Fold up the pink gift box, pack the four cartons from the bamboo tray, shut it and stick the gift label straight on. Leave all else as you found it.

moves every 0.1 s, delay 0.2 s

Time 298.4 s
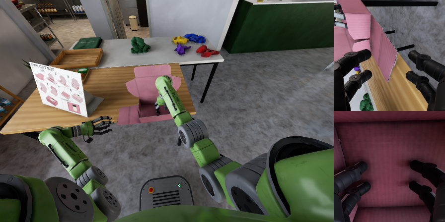C552 R496656378498600505401499486063t519460647i518539647m482540647r482461647e527600305 L409650344571548551455587480055t519536647i518465647m482464647r482536647e424627264

Ri500505501
Rt499500500
Ri500505502 L500508501
R501514498 L499523503
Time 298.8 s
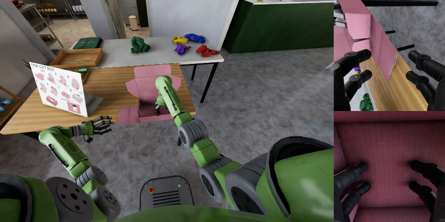C552 R496657378499600505401499486063t518461647i518540646m482540647r482461647e527600304 L409650344571548551455587480055t519536647i518465647m482464647r482536647e424627264

R501515498 L499535504
Ri500506502 L498541504
L499542504
L502540505500500501500
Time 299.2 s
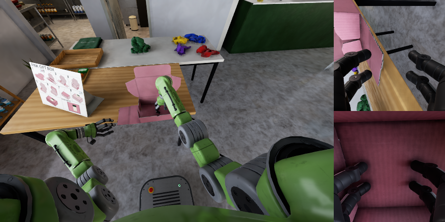C552 R496657378498600505401499486063t518460646i518539646m482540647r482461647e526600304 L408661345572548551455587480055t519536647i518465647m482464647r482536647e423629265

Rt500500501 L509532505
L518520505
Ri500507502 L521501504499500502500
L516478503499500504500
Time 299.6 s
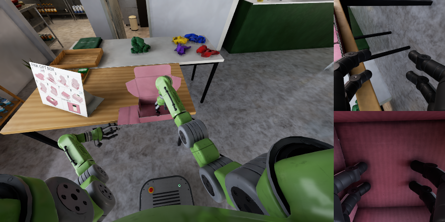C552 R496657378498600505401499486063t518460646i518539646m482540647r482461647e527600304 L411676347572548550455587481055t519536647i518465647m482464647r482536647e422631266

L511461503499500506500
L511456503499501507500
L512457503499503509500m500500499
Ri500508502 L513460505500505512500
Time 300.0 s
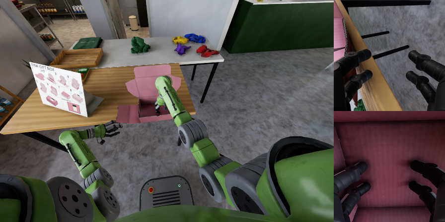C552 R496657378499600505401499486063t518460647i518539646m482540647r482461647e526600305 L417666348568554550449584480055t519536647i518465647m482465647r482536647e428632263

L512467507503508513500
L509476509505510512500
L506483510506511512500m500498500
L505486511507512512500
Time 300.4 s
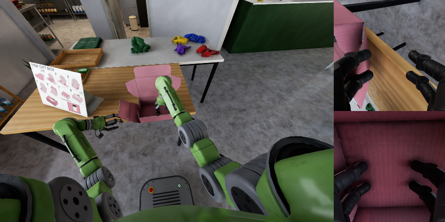C552 R496657378499600505401499486063t518460647i518540646m482540647r482461647e526600305 L421650349562564546434574487055t519536647i518465647m482466646r482536647e431629264

L507486516505510512500m500497501
Ri500508502 L511482525501508512500
L516479532497503511500
L521480534492496509500
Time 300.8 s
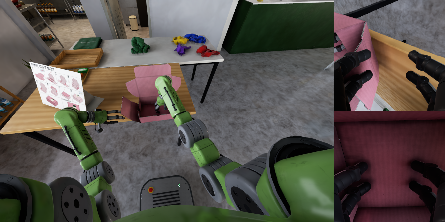C552 R496657378499600505401499486063t518460647i518540646m482540647r482461647e527600305 L424644355557571542421561503055t519536647i518465647m482465646r482536647e431626269

R501515498 L524482530489493509500
Rt499499501 L525483523490493511500
Ri500509502 L525485515492496513500m500500499
L525486509495501515500m500501500
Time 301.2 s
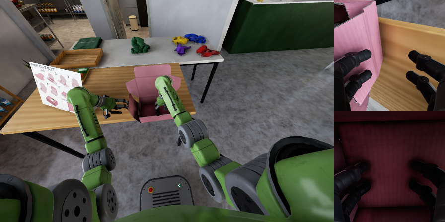C552 R496657378499600505401499486063t518460647i518540646m482540647r482461647e526600304 L432636367544583535413549493054t519536647i518465647m482463647r482536647e432619281

L525488506497504515500
Rt500499500 L527492505498504511500i500498500
Rt500498500 L528499505499502506500
Re501508495 L528506505499501503500e513506504
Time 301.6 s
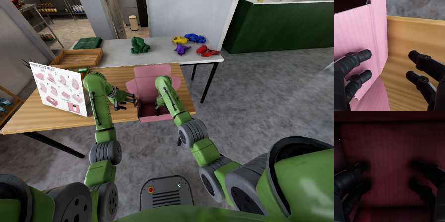C552 R496657378499600505401500486063t518461647i518540646m482540647r482461647e526600304 L442630371526592529405529492054t519536647i518466647m482464647r482536647e439613288

L526513504i500497500
L523519504i500493501
Ri500510502 L519522504
L514523503i500490502
